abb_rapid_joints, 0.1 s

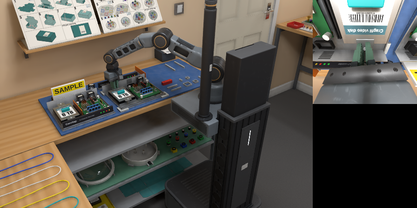R joints -38 57 63 0 61 -152, 523 367 921, 0 0 -100, -18 98 0, 8. Torso joints 536. Base. Camera -1029 1065 1810, 72 -46 -52, -55 -83 -2
MoveAbsJ [-38.4,56.5,62.9,0.0,60.9,-151.9], vmax, fine, tool0;
g_MoveTo 8.0;
Set_torso [536.3];
Set_base [0.0,0.0,0.0];

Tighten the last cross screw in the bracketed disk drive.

MoveAbsJ [-38.4,56.5,62.9,0.2,60.9,-122.6], vmax, fine, tool0;
g_MoveTo 7.0;
